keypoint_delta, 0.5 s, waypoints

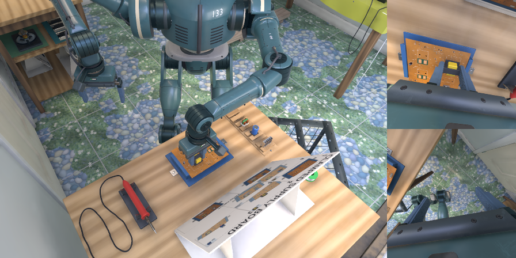R -283 656 618, 0 100 0, -100 0 0, 110. L 22 783 471, -1 100 0, -81 -1 -59, 35. Base. Camera 852, 1 80 60, 100 -1 0

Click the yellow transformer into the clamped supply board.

R500500500 L500504499509500505491500491 B500500500
